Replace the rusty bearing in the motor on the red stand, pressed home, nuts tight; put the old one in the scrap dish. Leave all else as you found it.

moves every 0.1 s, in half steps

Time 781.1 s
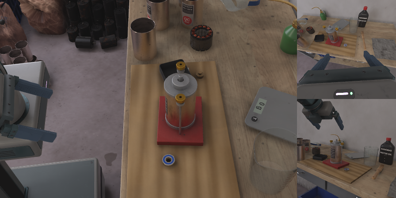C550 R445641359575563517527495404110e364579425

R500500500500500500460
R511502509500500500460
R526508526500500500460
R547516546499500511463
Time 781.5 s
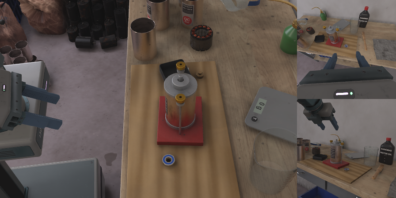C550 R449642362575564517527495404046e364579425

R562524563495502526500
R574530574494502535500
R577530577494502535500
R577530575495504533500
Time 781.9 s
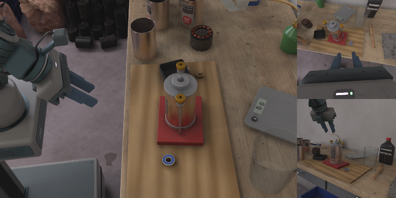C550 R464648378557581513527497404034e365579426

R579528577495504531500
R578528579495502531500
R577528577496502528500
R577528575496504528500
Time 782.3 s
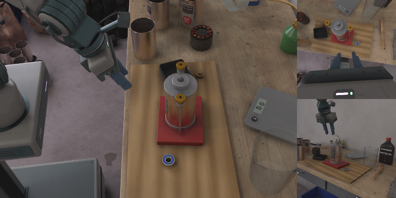C550 R481654395538592509525499403034e376579420

R577528577494504529500
R577528577495504531500
R575528578495504533500
R569526571495504531500
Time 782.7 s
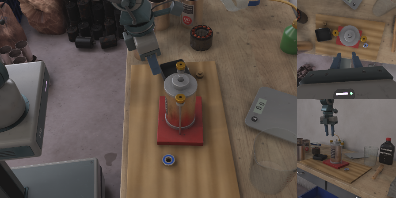C550 R497660411515599504523500403034e399582412

R562522561494504529500
R554518555495502526500e604546519
R545516547496500516500e576536538
R537512539497500505500e544522537
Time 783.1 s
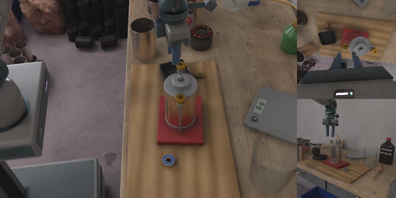C550 R508664423500600500522500402034e420591415

R518504520
hold
hold
hold
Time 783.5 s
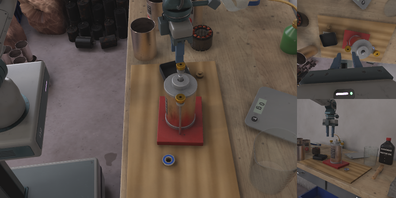C550 R509664424500600500522500402034e423593417

R507512496
R514526492
R513536494
R506534498
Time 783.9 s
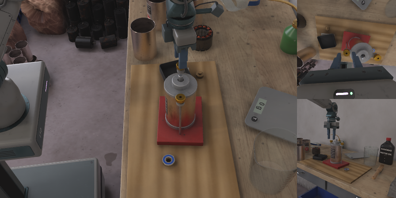C550 R512670423500600500522500402034e425594417

R500530500
R500524500
R500514500
hold
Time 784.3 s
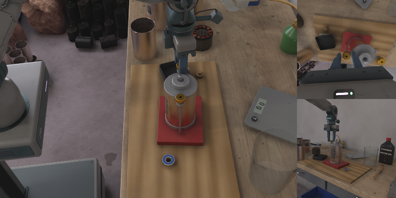C550 R512674423500600500522500402034e426595417

hold
R500500500500488500466
R500500500500470500500
R500500500500434500500
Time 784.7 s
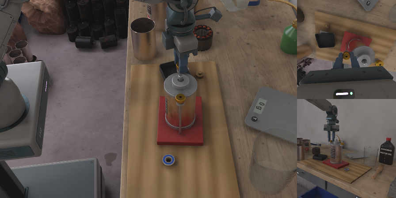C550 R512674423500600500537500407023e426595416

R500500500500400500500
R500500500500384500500
R500500500500380500500e502504470
R498500501500380500500
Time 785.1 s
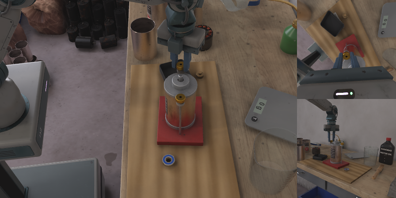C550 R512674423500600500594500467023e426596412

R498500501500380500500
R498500501501380502500
R498500501501380502500
R498500501500380500500e505510469
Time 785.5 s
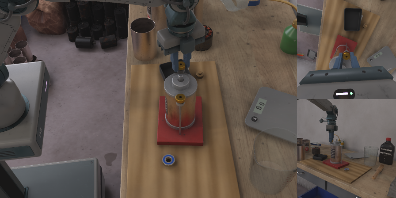C550 R512674423500600500585500552023e427597407

R498500501500380500500
R498500501500380500500
R498500501500380500500
R498500501500380500500e507514469
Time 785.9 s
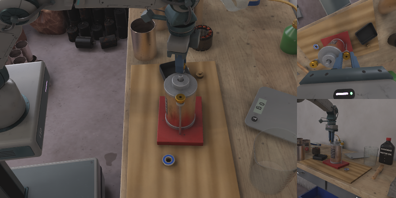C550 R512674423500600500514499599023e428599400

R498500501498380501500
R498500501498380501500
R498500501500380500500e509518468
R498500501500380500500
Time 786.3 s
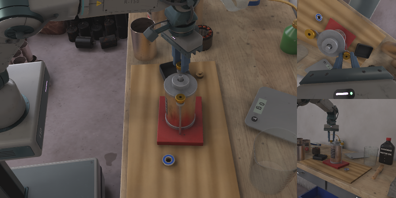C550 R512674423500600500432500573023e429602394

R498500501500380500500
R498500501500380500500e511522466
R498500501500380500500
R498500501500380500500
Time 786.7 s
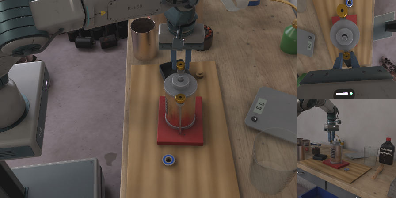C550 R512674423500600500400500493023e432607387

R498500501500380500500e511528467
R498502501500380500500
R498502501500380500500
R498502501500380500500e513534473
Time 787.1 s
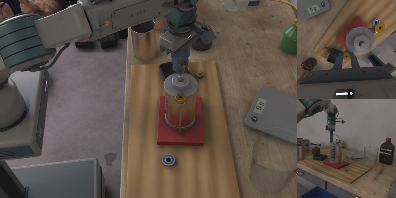C550 R512674423500600500443500418023e434612381

R500502500500388500500
R500502500500428500500
hold
hold
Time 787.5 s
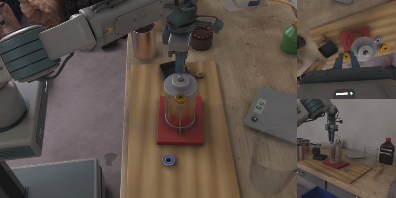C550 R512674423500600500482500402023e436617378

hold
R500502500500512500510
R500502500500530500508
R500502500500566500500
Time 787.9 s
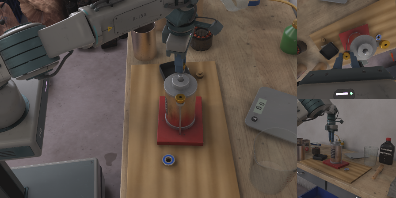C550 R512674423500600500467500406023e435616378

R500502500500602500500e491476517
R500500500500618500500
R500500500500620500500
R500500500500622500500
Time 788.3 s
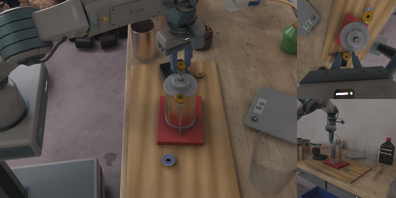C550 R512674423500600500407500464031e433610383

R498498501500622500500e487474527
R500498500500622500500
R500500500500620500500
R500500500500620500500
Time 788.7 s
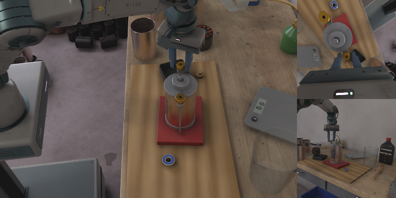C550 R512674423500600500414500550031e431604390

R500498500500620500500e490482528
R500498500500622500500
R500500500500622500500
R501500502500620500500
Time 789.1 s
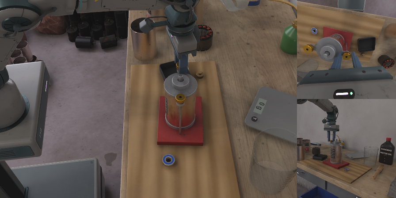C550 R512674423500600500486500599031e429600397

R500500500500620500500e495488525
R499500498500620500500
R499500498500620500500
R499498502500622500500
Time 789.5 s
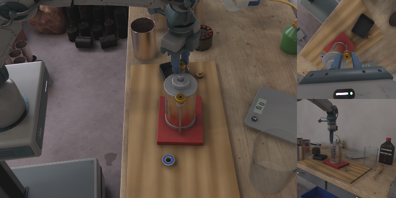C550 R512674423500600500568500573031e428598403

R501498502500622500500e497494524
R500500500500620500500
R499500498500620500500
R500500500500620500500
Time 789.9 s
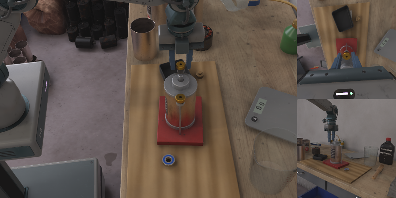C550 R512674423500600500600500493031e427596409

R500500500500614500500
R500500500500572500500
R500500500500526500500
hold
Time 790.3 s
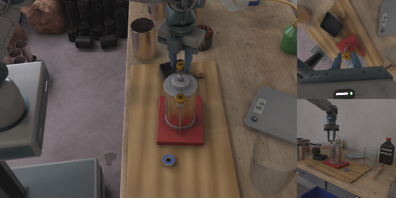C550 R512674423500600500587500451031e426596412

hold
R500500500500488500487
R500500500500470500500
R498500501500434500500e503502480
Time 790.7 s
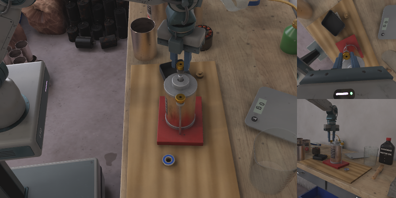C550 R512674423500600500594500466024e426596412

R498500501500398500500
R498500501500382500493
R498500501500380500500
R498500501500378500504e504510470
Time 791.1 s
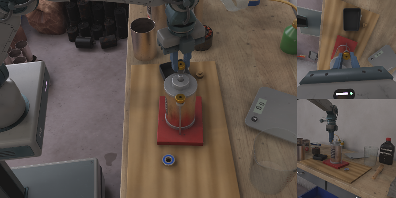C550 R512674423500600500587500549024e427597407

R498500501500378500500
R498500501500378500500
R498500501500380500500
R498500501500380500500e507512467
